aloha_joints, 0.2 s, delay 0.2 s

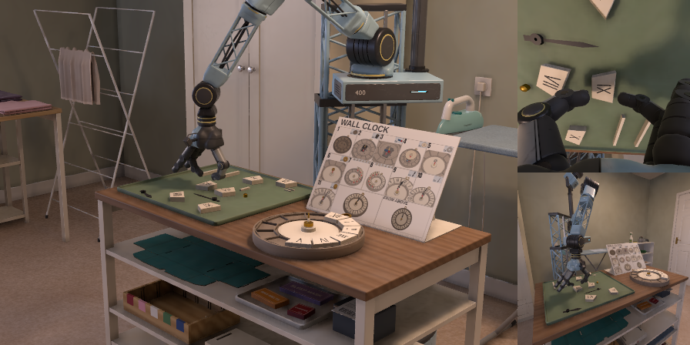R joints 46 54 -27 106 43 30 34, 310 -584 45, -2 -1 -100, -71 -70 2, 45, tips 0 -35 158, 30 122 159, 0 33 160, -30 125 157. Torso joints 621. Base. Camera 2712 -591 708, -96 7 -26, 7 100 0
[0.798, 0.946, -0.465, 1.851, 0.748, 0.527, 0.601, 0.29, 0.000, -0.035, 0.158, 0.030, 0.122, 0.159, 0.000, 0.033, 0.160, -0.030, 0.125, 0.157, 0.621, 0.000, 0.000, 0.000]

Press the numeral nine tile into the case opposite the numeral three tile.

[0.807, 0.966, -0.452, 1.841, 0.757, 0.514, 0.596, 0.29, 0.000, -0.035, 0.157, 0.030, 0.124, 0.157, 0.000, 0.032, 0.160, -0.030, 0.125, 0.157, 0.621, 0.000, 0.000, 0.000]
